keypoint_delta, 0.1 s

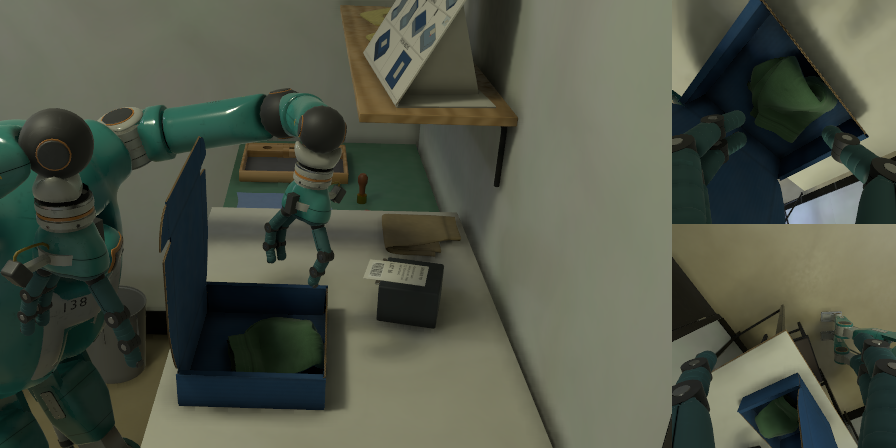R -275 503 731, 0 100 0, -90 0 44, 126, tips 0 -75 146, 12 74 147, -12 74 147. L -46 595 1085, -16 99 -3, 70 9 -71, 73, tips 0 46 145, 12 -45 147, -12 -44 147. Base. Camera 765, 2 43 90, 100 -4 0

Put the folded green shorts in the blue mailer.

R500500500500500500500500500 L506506496490498487506501512t500500500i500500500m500500500 B500500500
